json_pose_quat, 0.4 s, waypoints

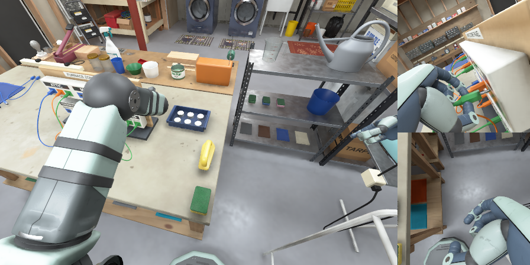R 464 -334 348, -20 79 -58, 59 -38 -72, 20, tips 14 17 90, 14 62 91, 5 37 63, -8 34 55. L 623 425 214, 44 38 -81, 5 -91 -40, 2, tips 13 -28 90, 17 -47 92, 6 -38 53, -9 -36 47. Base. Head 10 49. Camera 130 12 679, 65 11 -75, 17 -99 0
{"right": {"position": [0.464, -0.334, 0.348], "rotation": [0.456, -0.828, -0.321, -0.059], "gripper": 0.020, "thumb": [0.014, 0.017, 0.090], "index": [0.014, 0.062, 0.091], "middle": [0.005, 0.037, 0.063], "ring": [-0.008, 0.034, 0.055]}, "left": {"position": [0.623, 0.425, 0.214], "rotation": [0.205, -0.952, 0.025, -0.226], "gripper": 0.002, "thumb": [0.013, -0.028, 0.090], "index": [0.017, -0.047, 0.092], "middle": [0.006, -0.038, 0.053], "ring": [-0.009, -0.036, 0.047]}, "base": [0.000, 0.000, 0.000], "head": [0.168, 0.851]}

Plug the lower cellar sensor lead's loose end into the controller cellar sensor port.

{"right": {"position": [0.465, -0.334, 0.348]}, "left": {"position": [0.628, 0.424, 0.215], "rotation": [0.210, -0.950, 0.026, -0.229], "gripper": 0.000, "thumb": [0.017, -0.038, 0.085], "index": [0.017, -0.037, 0.086], "middle": [0.006, -0.038, 0.052]}}
